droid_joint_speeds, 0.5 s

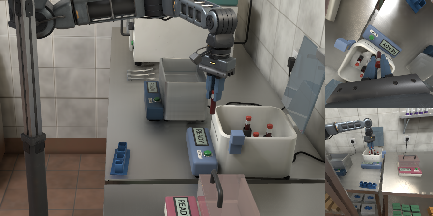R joints 39 99 89 77 81 93 64, 467 -617 1111, -1 0 -100, 0 100 0, 15. Torso joints 367. Camera -693 -1375 1705, 70 57 -42, 65 -76 5

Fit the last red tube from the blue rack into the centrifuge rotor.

[0.13, -0.09, 0.08, -0.53, 0.08, -0.04, 0.41, 0.88, 0.000]
